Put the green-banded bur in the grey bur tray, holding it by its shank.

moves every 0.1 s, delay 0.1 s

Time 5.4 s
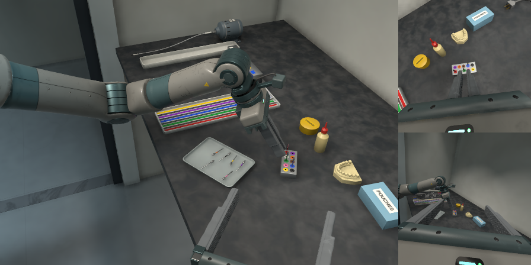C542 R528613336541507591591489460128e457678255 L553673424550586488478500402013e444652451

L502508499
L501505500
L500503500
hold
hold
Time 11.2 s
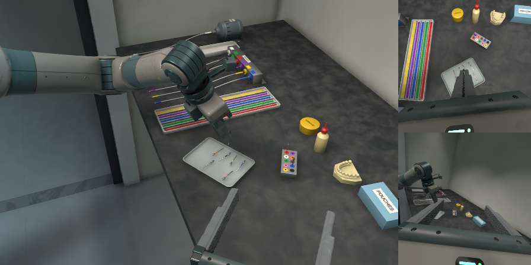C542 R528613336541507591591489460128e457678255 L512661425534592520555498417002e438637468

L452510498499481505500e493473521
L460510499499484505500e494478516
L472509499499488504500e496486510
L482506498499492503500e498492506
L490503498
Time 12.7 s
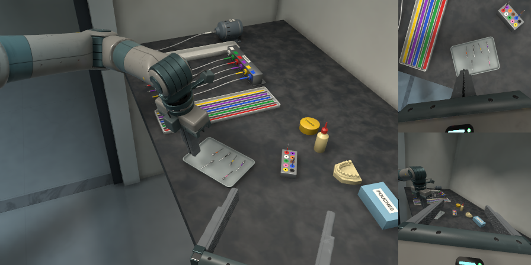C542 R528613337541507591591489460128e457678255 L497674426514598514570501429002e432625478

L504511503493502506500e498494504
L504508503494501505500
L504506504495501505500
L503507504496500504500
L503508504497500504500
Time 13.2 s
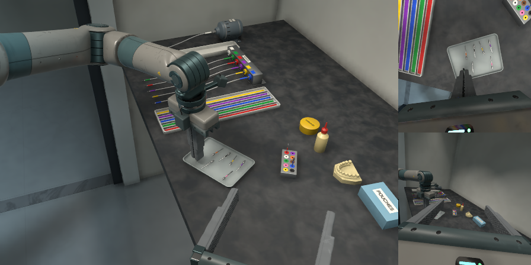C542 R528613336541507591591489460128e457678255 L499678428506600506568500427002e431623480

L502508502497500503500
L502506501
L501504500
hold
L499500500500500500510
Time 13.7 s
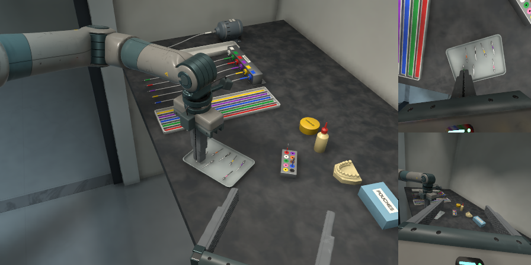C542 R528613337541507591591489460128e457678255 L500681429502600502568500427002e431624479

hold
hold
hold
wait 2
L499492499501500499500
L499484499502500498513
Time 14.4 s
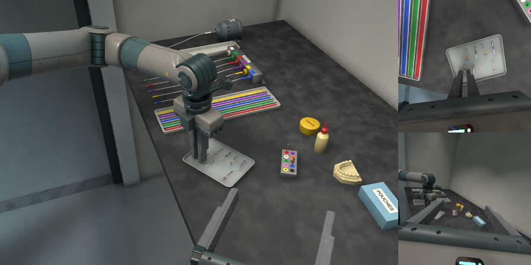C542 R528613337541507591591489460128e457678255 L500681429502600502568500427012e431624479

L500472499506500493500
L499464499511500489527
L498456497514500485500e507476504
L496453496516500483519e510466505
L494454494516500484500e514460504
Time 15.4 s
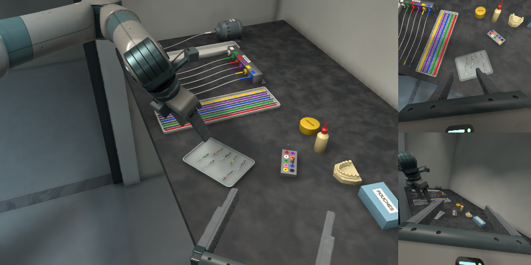C542 R528613336541507591591489460128e457678255 L497653426534589531568500427070e437605481

hold
hold
hold
hold
hold
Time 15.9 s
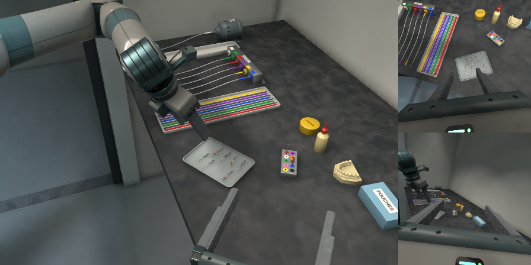C542 R528613337541507591591489460128e457678255 L497653426535588532568500427070e438603481

hold
hold
hold
hold
hold
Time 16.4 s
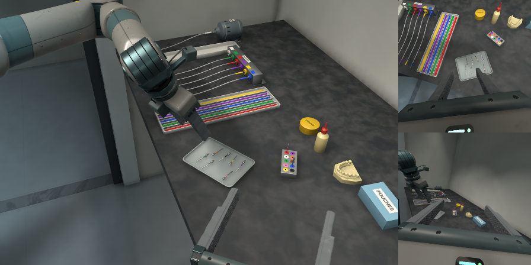C542 R528613337541507591591489460128e457678255 L497653426534588532568500427070e438603481

done
